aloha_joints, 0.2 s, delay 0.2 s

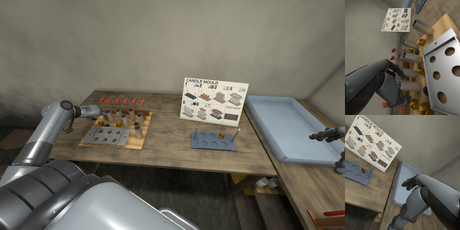R joints 2 89 6 130 74 -66 35, 514 -329 298, 0 -1 -100, 99 15 -1, 96, tips 17 -13 122, 29 106 123, 6 107 125, -18 107 121. L joints -30 45 44 101 83 -60 -76, 364 670 132, 35 36 -86, -83 56 -10, 28, tips 17 -16 124, 26 -76 125, 6 -44 75, -13 -41 67. Torso joints 628. Base. Head 27 45. Camera 122 37 646, 63 32 -70, 46 -89 0
[-0.516, 0.788, 0.775, 1.758, 1.454, -1.052, -1.333, 0.29, 0.017, -0.016, 0.124, 0.026, -0.076, 0.125, 0.006, -0.044, 0.075, -0.013, -0.041, 0.067, 0.029, 1.561, 0.104, 2.269, 1.284, -1.146, 0.619, 1.00, 0.017, -0.013, 0.122, 0.029, 0.106, 0.123, 0.006, 0.107, 0.125, -0.018, 0.107, 0.121, 0.628, 0.000, 0.000, 0.000, 0.473, 0.779]

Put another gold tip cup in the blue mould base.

[-0.357, 0.834, 0.713, 1.404, 1.489, -1.022, -1.552, 0.28, 0.017, -0.015, 0.124, 0.026, -0.077, 0.125, 0.006, -0.043, 0.075, -0.013, -0.041, 0.067, 0.027, 1.560, 0.107, 2.269, 1.284, -1.146, 0.618, 1.00, 0.017, -0.013, 0.122, 0.029, 0.106, 0.124, 0.006, 0.107, 0.125, -0.018, 0.107, 0.121, 0.628, 0.000, 0.000, 0.000, 0.472, 0.779]
